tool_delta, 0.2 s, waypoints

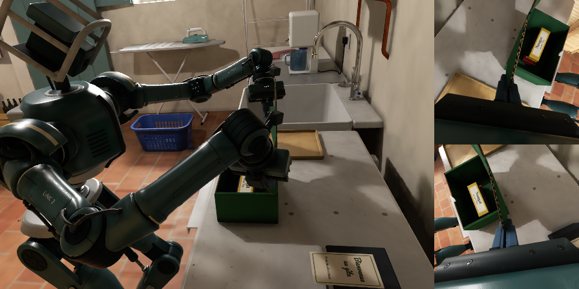R 76 390 587, 24 83 51, 91 -1 -41, 2. L 131 396 933, 6 83 -55, -100 0 -10, 2. Base. Camera 554, -4 44 90, 100 9 0

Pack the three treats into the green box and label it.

R501489501490501515498 L502512501509500485498 B500500500
